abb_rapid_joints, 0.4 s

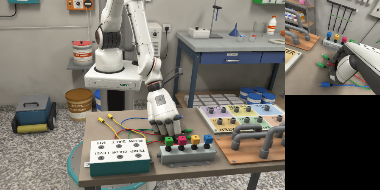R joints -33 26 120 2 -10 34, 557 370 -2, -5 34 -94, 99 15 0, 0, tips 25 51 154, 26 78 155, 9 62 95, -14 57 86, -30 57 77. Torso joints 527. Base. Camera 1348 288 547, -90 -7 -43, -9 100 3
MoveAbsJ [-32.6,26.2,120.4,1.9,-9.6,34.0], vmax, fine, tool0;
g_MoveTo 0.0;
Set_thumb [24.8,51.2,153.7];
Set_index [26.2,77.9,155.5];
Set_middle [8.9,61.5,95.5];
Set_ring [-13.6,56.8,85.7];
Set_little [-29.7,56.8,77.1];
Set_torso [526.6];
Set_base [0.0,0.0,0.0];

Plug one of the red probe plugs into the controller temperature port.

MoveAbsJ [-32.5,23.7,120.7,0.2,-6.9,34.2], vmax, fine, tool0;
Set_thumb [27.0,69.0,145.2];
Set_index [30.1,62.1,146.5];
Set_middle [8.9,62.5,90.0];
Set_ring [-14.5,58.3,80.3];
Set_little [-30.1,58.4,72.9];
Set_base [0.0,-0.1,0.0];
